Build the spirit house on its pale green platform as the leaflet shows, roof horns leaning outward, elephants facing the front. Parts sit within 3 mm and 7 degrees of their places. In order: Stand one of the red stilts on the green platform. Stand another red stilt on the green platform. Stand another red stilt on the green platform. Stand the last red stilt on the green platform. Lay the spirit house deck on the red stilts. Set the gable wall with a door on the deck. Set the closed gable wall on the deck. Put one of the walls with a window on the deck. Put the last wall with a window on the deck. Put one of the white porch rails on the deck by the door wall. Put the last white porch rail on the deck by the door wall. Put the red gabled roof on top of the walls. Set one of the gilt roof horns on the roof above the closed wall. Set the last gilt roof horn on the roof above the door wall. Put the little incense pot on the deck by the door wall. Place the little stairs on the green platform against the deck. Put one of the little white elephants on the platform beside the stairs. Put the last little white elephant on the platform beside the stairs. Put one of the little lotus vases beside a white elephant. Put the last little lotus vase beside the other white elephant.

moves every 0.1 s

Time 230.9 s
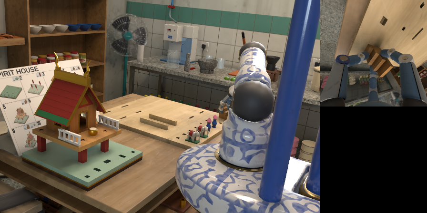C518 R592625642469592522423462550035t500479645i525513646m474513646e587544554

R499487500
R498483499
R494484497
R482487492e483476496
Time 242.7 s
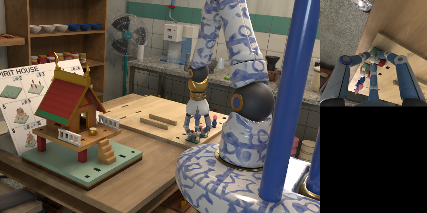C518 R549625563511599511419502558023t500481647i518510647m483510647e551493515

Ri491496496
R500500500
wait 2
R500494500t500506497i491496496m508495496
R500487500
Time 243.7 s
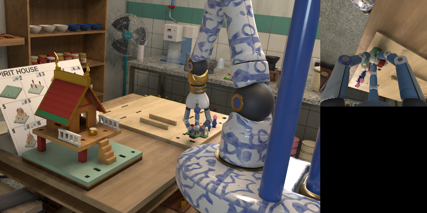C518 R547618561511599512419502558022t500481646i516510647m483509646e553489509

R471490470m510495496
R464489462
R462489456
R462490453499499500500
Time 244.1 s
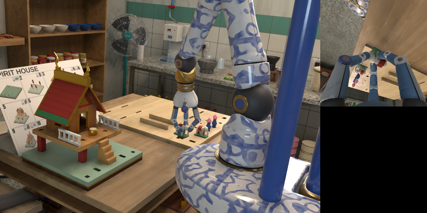C518 R534613546511599512419502558021t500481646i517510647m484509646e550485498

R462491452
R463491451
R465492451498500500500i491493495
R465493450
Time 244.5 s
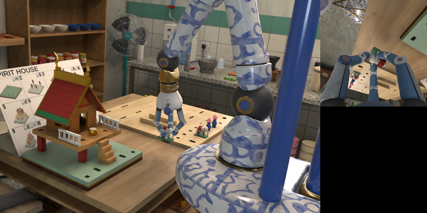C518 R519610526511599512418503557021t500481646i517510647m484509646e550483488

R464494449
R464495450499500500500
R463496451498500499500
R461498452
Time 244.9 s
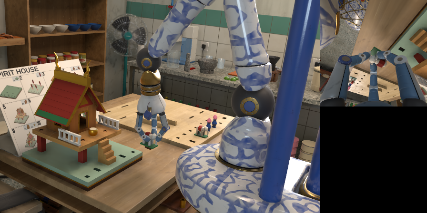C518 R505608505512599511418504557021t500481646i517509647m484509646e546483482

R457500456
R453502461499499500500
R449505471t500508497m508494496
R447508481498500500500
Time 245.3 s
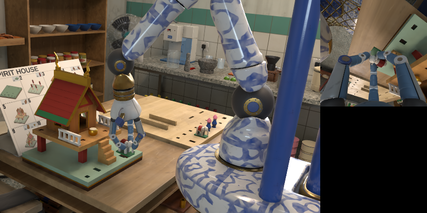C518 R486608489513599510418505557021t500481646i517509647m484509646e534488480

R453510492
R461511500499500501500
R475512503
R487513503
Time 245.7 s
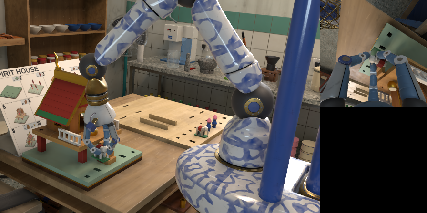C518 R470613487514599509418506557021t500481646i517509646m484509646e521495481

R496510502
R499505501
R500502501
hold
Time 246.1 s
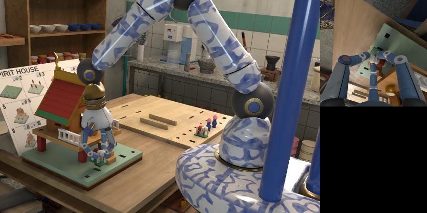C518 R469616487513599509418506557021t500481646i517509646m484509646e519497481

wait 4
Ri492493496m508494496
hold
hold
R500501500500499500500
